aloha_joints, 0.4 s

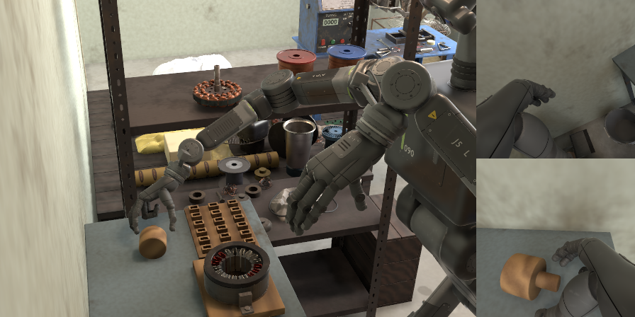R joints 57 56 -79 66 123 -20 3, 589 -346 33, 15 64 -76, 97 -23 0, 76, tips 15 1 124, 24 92 126, 6 93 126, -10 40 66, -21 40 59. L joints 105 55 -63 113 82 -103 54, 424 238 432, 0 0 -100, -100 0 0, 96, tips 15 12 123, 21 -106 124, 4 -106 125, -13 -107 122, -28 -104 102. Torso joints 350. Camera 806 901 964, -29 -81 -50, -94 34 0
[1.837, 0.964, -1.098, 1.978, 1.425, -1.791, 0.946, 1.00, 0.015, 0.012, 0.123, 0.021, -0.106, 0.124, 0.004, -0.106, 0.125, -0.013, -0.107, 0.122, -0.028, -0.104, 0.102, 0.987, 0.984, -1.380, 1.154, 2.155, -0.352, 0.047, 0.79, 0.015, 0.001, 0.124, 0.024, 0.092, 0.126, 0.006, 0.093, 0.126, -0.010, 0.040, 0.066, -0.021, 0.040, 0.059, 0.350]

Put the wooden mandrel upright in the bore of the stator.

[1.837, 0.964, -1.099, 1.978, 1.425, -1.791, 0.945, 1.00, 0.015, 0.012, 0.123, 0.021, -0.106, 0.124, 0.004, -0.106, 0.125, -0.013, -0.107, 0.122, -0.028, -0.104, 0.102, 0.888, 0.966, -1.228, 1.105, 2.279, -0.415, -0.115, 0.79, 0.015, 0.001, 0.124, 0.024, 0.092, 0.126, 0.006, 0.093, 0.126, -0.010, 0.040, 0.066, -0.021, 0.040, 0.059, 0.350]
